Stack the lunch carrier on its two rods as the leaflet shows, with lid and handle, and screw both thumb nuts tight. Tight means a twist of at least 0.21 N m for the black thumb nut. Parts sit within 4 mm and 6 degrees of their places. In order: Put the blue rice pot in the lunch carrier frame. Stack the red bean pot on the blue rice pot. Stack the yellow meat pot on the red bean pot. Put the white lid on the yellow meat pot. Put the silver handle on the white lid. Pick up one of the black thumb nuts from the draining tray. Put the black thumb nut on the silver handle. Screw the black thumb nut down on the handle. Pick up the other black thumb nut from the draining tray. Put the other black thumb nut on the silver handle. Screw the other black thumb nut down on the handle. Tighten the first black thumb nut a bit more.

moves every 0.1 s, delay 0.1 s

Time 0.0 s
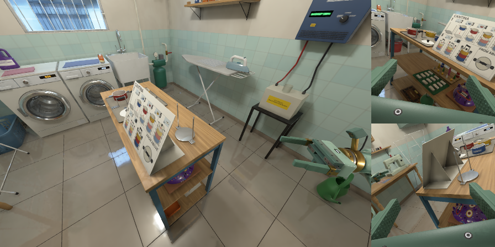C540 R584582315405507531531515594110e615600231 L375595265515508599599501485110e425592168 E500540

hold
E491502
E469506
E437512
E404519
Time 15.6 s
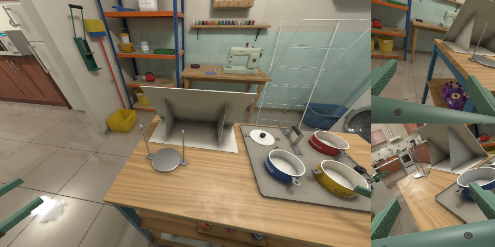C538 R603582275419507558559516580110e615588179 L389594292544508589589501455110e410587187 E518538

hold
R497500506497505499460
R494501513494510498460
R493500516492513498460
R493500518491515498462
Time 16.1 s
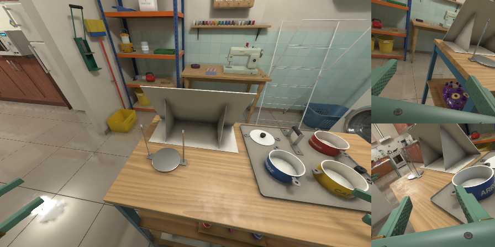C538 R601582280427513567568520571062e613589177 L389594292544508589589501455110e410587187 E518538

R493501519490516498500
R493501519491516498500
R493501518491516497500
R493501518490516497500
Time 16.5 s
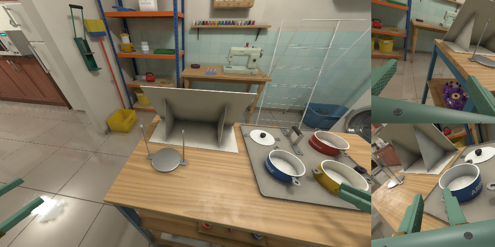C538 R598583288445526579583526549032e614587176 L389594292544508589589501455110e410587187 E518538

R493500518490516498500
R492500518491515498500
R492500517491515498500
R492500517491515498500
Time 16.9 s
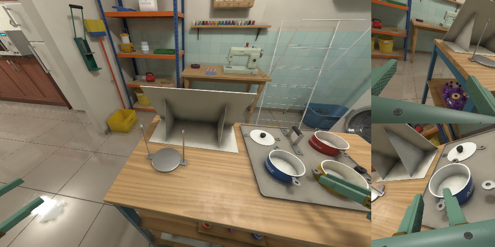C538 R594583296464539585592529525032e621579179 L389594292544508589590501455110e410587187 E518538

R492500517491515497500
R492500517491516497500
R493500517491516498500
R493499516491516498500
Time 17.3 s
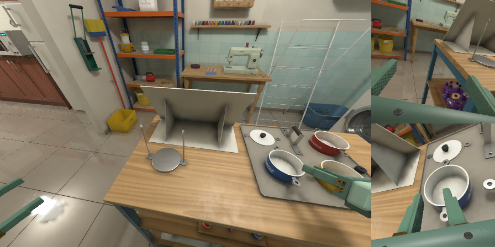C538 R591584302483550585596528503032e626575188 L389594292544508589590501455110e410587187 E518538

R493499515491515498500
R491499514491513498500e505490548
R489499513493510498500e512466542
R493498509495508498500e514451531
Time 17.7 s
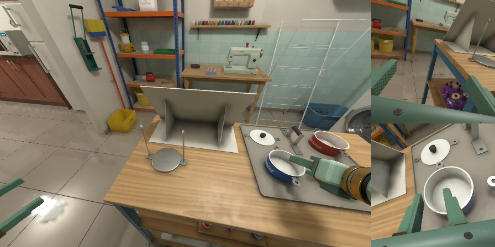C538 R588584309502561579595524479032e628575209 L389595292544508589590501455110e410588187 E518538

R497500506495507499500e511451524
R498500505495506499500e506455523
R497500507495508499500e501460527
R496500510493512498500e493464539
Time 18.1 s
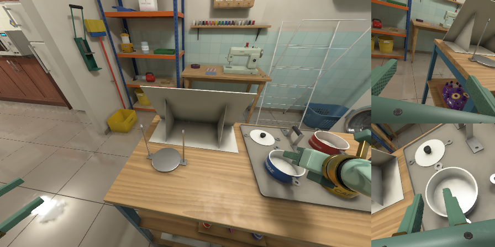C538 R587584312512566574592520467032e632555221 L389594292544508589590501455110e410587187 E518538

R494500513491514498500e486470547
R492500514490515498500e481475548
R491500514490515498500e477475546
R490499513490515498500e474474543
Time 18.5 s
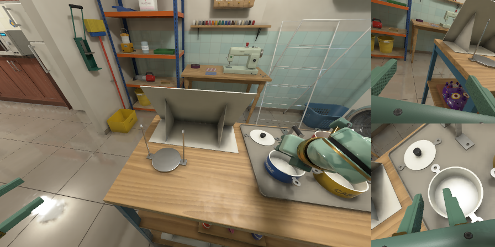C538 R584585318528575560583513446032e628543239 L389594292544508589590501455110e410588187 E518538

R491499512491514498500e473475537
R492499510492512498500e475477529
R494499507494508498500e481483520
R497499503497504499500e489489510
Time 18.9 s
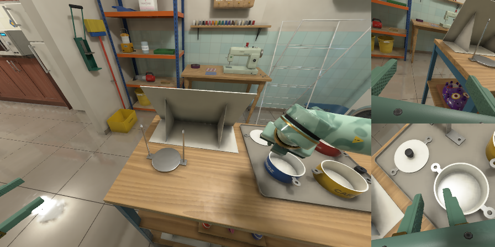C538 R581584323541580544571502429032e617532255 L389595292544508589590501455110e410588187 E518538

R499499501499502500500
R500499500 L500499499
hold
hold
hold
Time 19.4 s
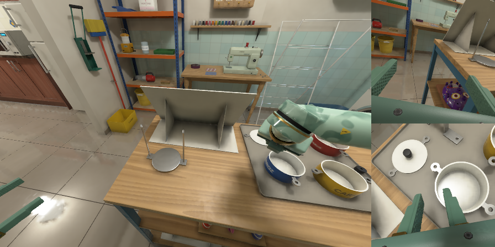C538 R581584323543581541569501427032e614529258 L389594292544508589589501455110e410587187 E518538

R504509503e500499500
R508519506e499501501
R510526508
R510529507e500512503
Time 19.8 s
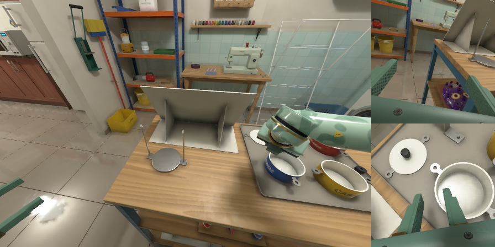C538 R583592326542581541569500427032e614531258 L389595292544508589589501455110e410588187 E518538

R509527506e498509504
R505523505500500500500e499509503
R503519502e499511503
R502517501e500511502
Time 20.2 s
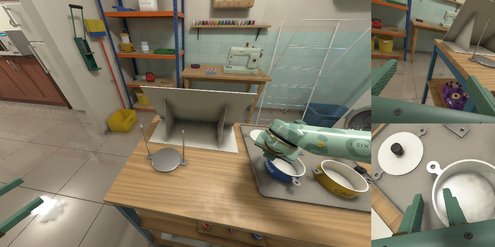C538 R586602328543581540569500427032e613535260 L389594292544508589589501455110e410587187 E518538

R501510501e499505501
hold
hold
hold
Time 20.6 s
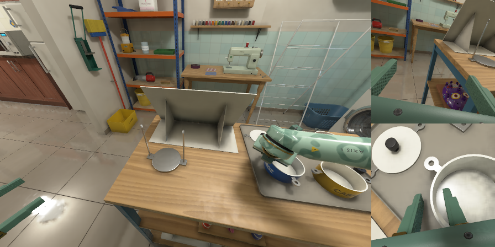C538 R586605328543581541569500427032e613537260 L389595292544508589589501455110e410588187 E518538

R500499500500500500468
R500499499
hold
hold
